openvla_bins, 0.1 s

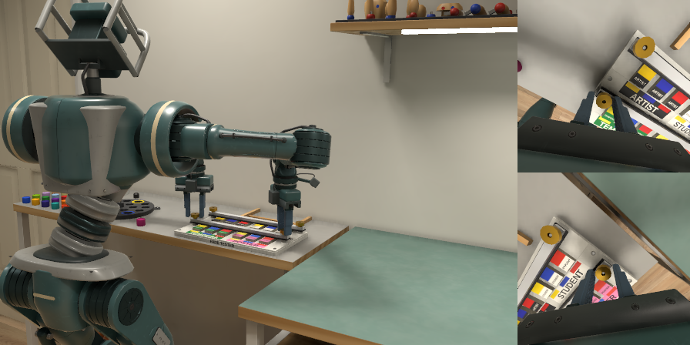R 73 159 1565, -1 98 19, 37 18 -91, 33. L -199 127 1724, -1 98 19, 98 4 -17, 33. Base. Camera 514, 1 -98 -19

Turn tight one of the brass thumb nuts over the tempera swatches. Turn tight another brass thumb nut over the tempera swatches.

128 128 128 128 84 119 76 128 128 128 128 83 119 77 128 128 128
